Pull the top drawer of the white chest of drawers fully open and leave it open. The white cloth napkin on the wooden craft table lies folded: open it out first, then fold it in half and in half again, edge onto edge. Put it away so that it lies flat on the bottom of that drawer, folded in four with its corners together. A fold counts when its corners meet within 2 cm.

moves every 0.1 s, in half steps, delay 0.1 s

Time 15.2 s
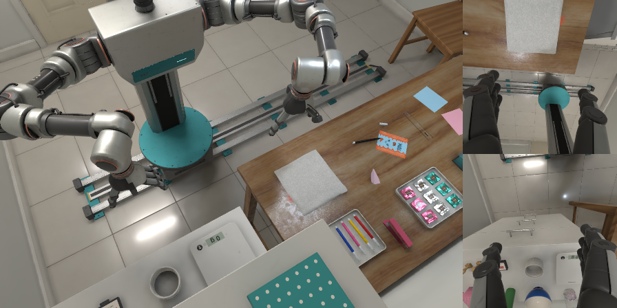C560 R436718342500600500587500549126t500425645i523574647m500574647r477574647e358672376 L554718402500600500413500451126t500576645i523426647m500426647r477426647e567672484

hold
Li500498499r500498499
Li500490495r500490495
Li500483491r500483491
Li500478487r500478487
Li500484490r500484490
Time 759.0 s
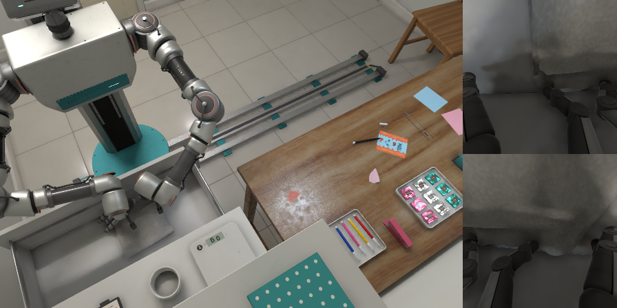C560 R399811361485596524424504435082t500490645i523600632m500589639r477599632e329724337 L426810378486596525408497461095t500513645i523400632m500400631r477400632e485723421

L500508500
L500506500
hold
hold
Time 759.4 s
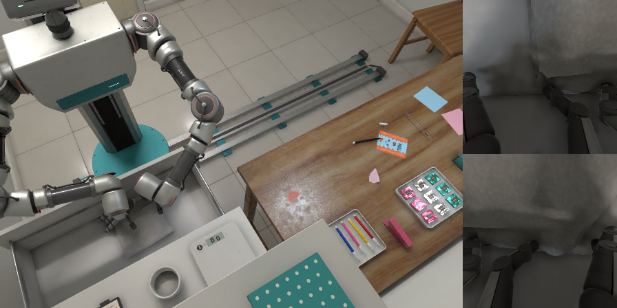C560 R399811361485596524424504435082t500490645i523600632m500589639r477599632e329724337 L425811378486596525408497461095t500513645i523400632m500400631r477400632e484724421

L500502498
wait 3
L502502500
L504502501
L506502501
hold
L504502501
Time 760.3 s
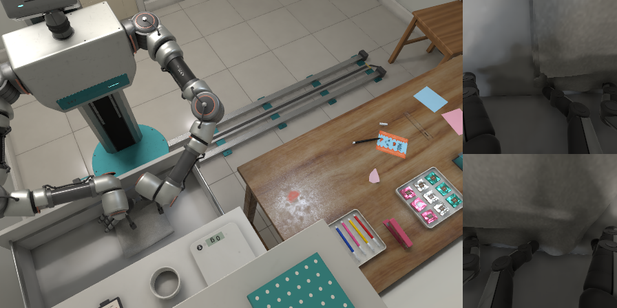C560 R399811361485596524424504435082t500490645i523600632m500589639r477599632e329724337 L426811378486596525408497461096t500513645i523400632m500400631r477400632e485724421

L506502501
L506502501
L504502501
hold
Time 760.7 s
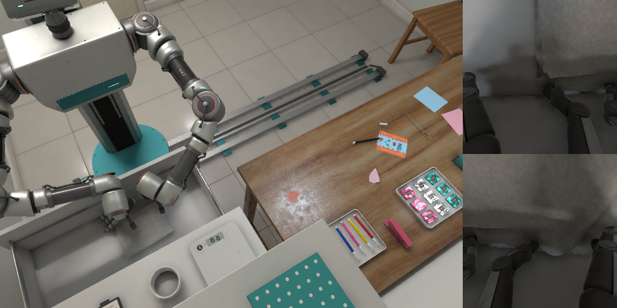C560 R399811361485596524424504435082t500490645i523600632m500589639r477599632e329724337 L427811378486596525408497461096t500513645i523400632m500400631r477400632e486724422

hold
L504502501
L506502501
hold
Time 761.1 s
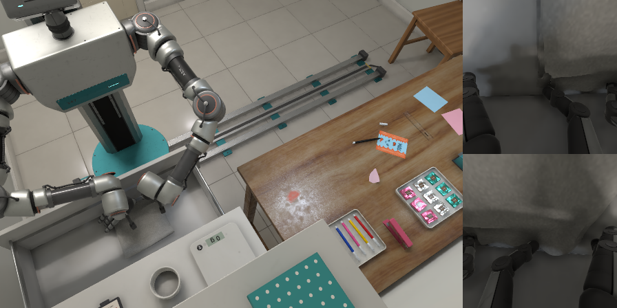C560 R399811361485596524424504435082t500490645i523600632m500589639r477599632e329724337 L427811378486596525408497461096t500513645i523400632m500400631r477400632e486724422

L504502501
L506502501
hold
hold
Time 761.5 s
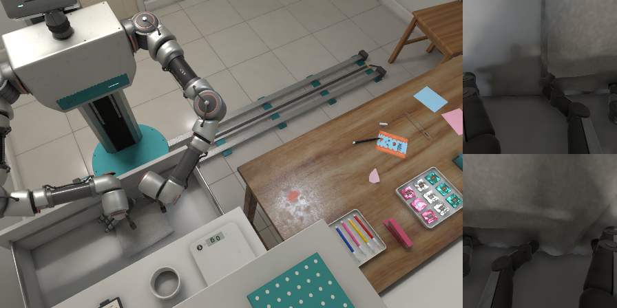C560 R399811361485596524424504435082t500490645i523600632m500589639r477599632e329724337 L429811379486596525408497461096t500513645i523400632m500400631r477400632e487724423

L502502499
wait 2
L502502500
hold
L502502500
L504502501
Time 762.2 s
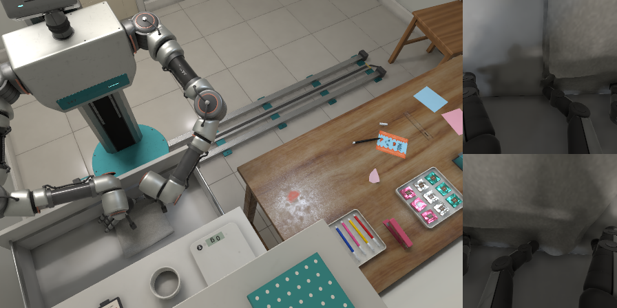C560 R399811361485596524424504435082t500490645i523600632m500589639r477599632e329724337 L429811379486596525408497461096t500513645i523400632m500400631r477400632e487724423

hold
L504502501
hold
hold
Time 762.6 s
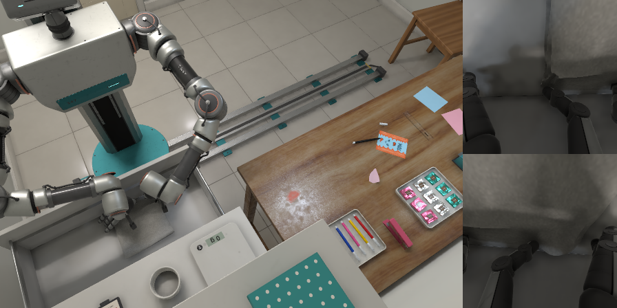C560 R399811361485596524424504435082t500490645i523600632m500589639r477599632e329724337 L430811379486596525408497461096t500513645i523400632m500400631r477400632e488724423

hold
L500500498
L500498498
L500496498
L500494500
L500494500
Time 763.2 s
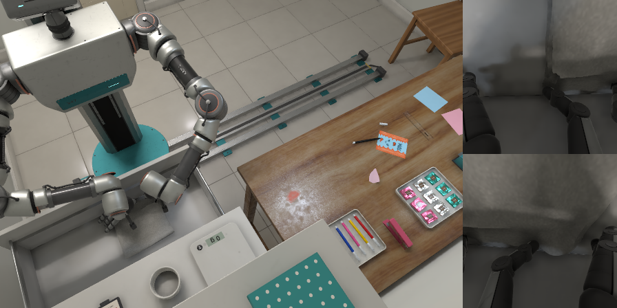C560 R399811361485596524424504435082t500490645i523600632m500589639r477599632e329724337 L430811379486596525408497461096t500513645i523400632m500400631r477400632e488724423

L500494500
L502488500
L504480501
L506476501e511478505
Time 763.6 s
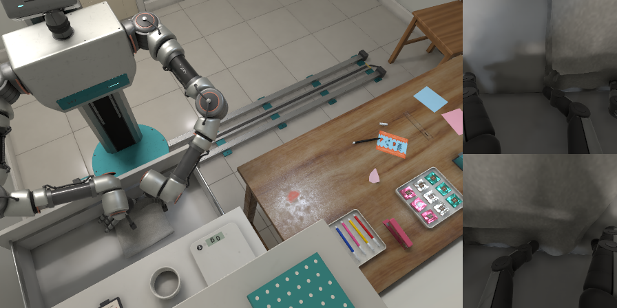C560 R399811361485596524424504435082t500490645i523600632m500589639r477599632e329724337 L430808380486596525408497461096t500513645i523400632m500400631r477400632e488722423

L506478501e508480502
L504486501
hold
hold
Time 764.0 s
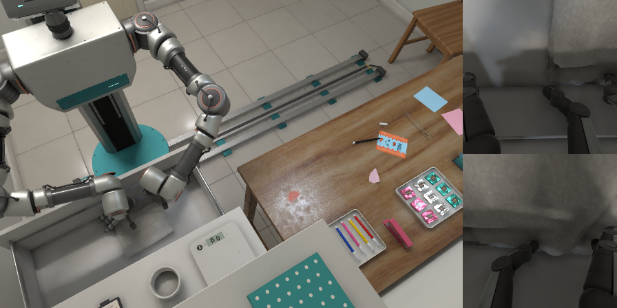C560 R399811361485596524424504435082t500490645i523600632m500589639r477599632e329724337 L431804380486596525408497461096t500513645i523400632m500400631r477400632e490719424

hold
hold
R499504498 L507498489500494500500
R498500500 L513494481500484500500
R500496500 L521490474500476500500
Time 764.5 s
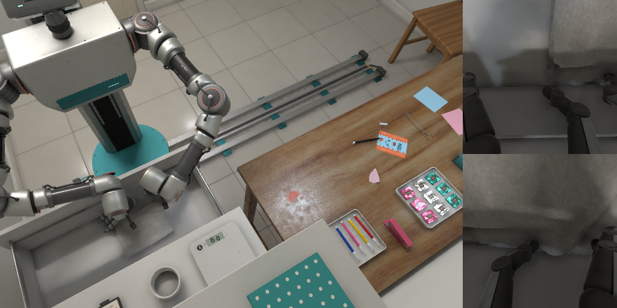C560 R399811361485596524424504435082t500490645i523600632m500589639r477599632e329724337 L432804379486596525409497459096t500513645i523400632m500400631r477400632e490719424

R500494500 L524488471500472498500
R500490500 L527486467499468498500
R499488498 L524486469499466498500
R493480486499500498500 L523488473499466498500
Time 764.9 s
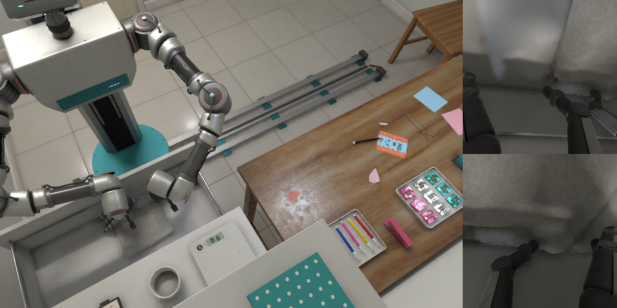C560 R399810361484596524424504435083t500489645i523600632m500589639r477599632e329723337 L437801373482596521419498441096t500513645i523400632m500400631r477400632e492718425

R484472471497500497500 L520492476500466498500
R480464462497500497500 L517492482500466498500
R479462460497500497500 L512494484499466498500
R480466462495500495500 L512496486499468498500
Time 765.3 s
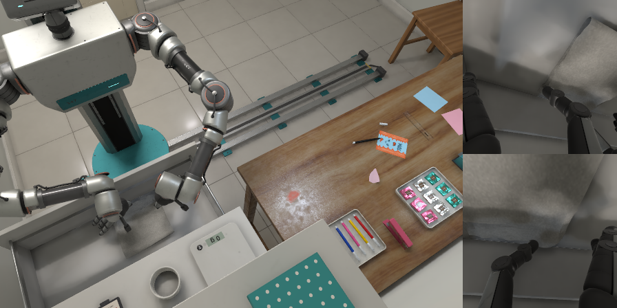C560 R397805357486596522424504435083t500489645i523600632m500589639r477599632e324720335 L441799368479596517435499424096t500513645i523400632m500400631r477400632e493717427

R481470467 L511496490500470498500
R486476472497500497500 L508496492500472498500
R491482479 L506498491499474498500
R495490488 L506498493500478498500
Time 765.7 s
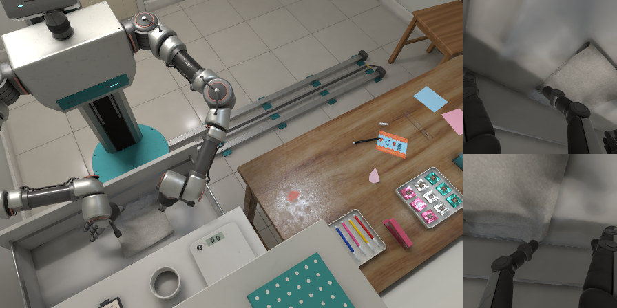C560 R393798349489597520424505435083t500489645i523600632m500589639r477599632e317715334 L443798365477597511455500411096t500513645i523400632m500400631r477400632e495716428

L505498495500482498500
L505500495500486500500
L503500497500490500500
L502500499
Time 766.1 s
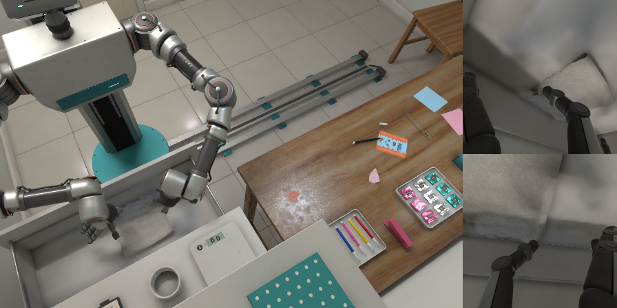C560 R392796347490598519424505435083t500489645i523600632m500589639r477599632e316714334 L444798364476597507471500404096t500513645i523400632m500400631r477400632e496716429

hold
hold
L500500500
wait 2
R500474500t500467500i500503497m500457508r500503498 L501476502t500533500i500497498m500549516r500497498
R500446498t500460500m500463508e495464497 L504450507t500541500m500545516e513464507
